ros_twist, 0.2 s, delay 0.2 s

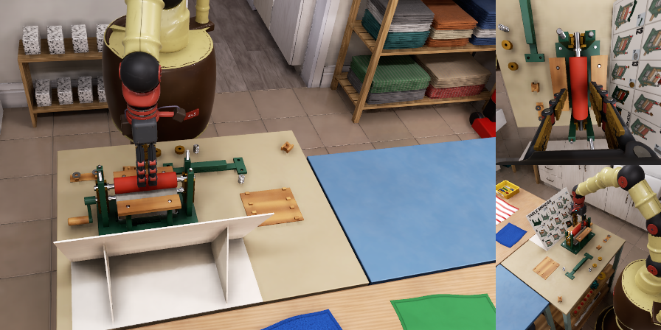R 524 -356 165, 0 1 -100, 92 -40 0, 49. Base. Camera 1307 -782 1017, -53 51 -68, 62 78 11

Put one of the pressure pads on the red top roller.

twist: {linear: {x: -0.186, y: 0.042, z: -0.052}, angular: {x: -0.02, y: 0.02, z: -0.14}}
gripper: {position: 0.042}
cmd_vel: {linear: {x: 0.000, y: 0.000}, angular: {z: 0.00}}
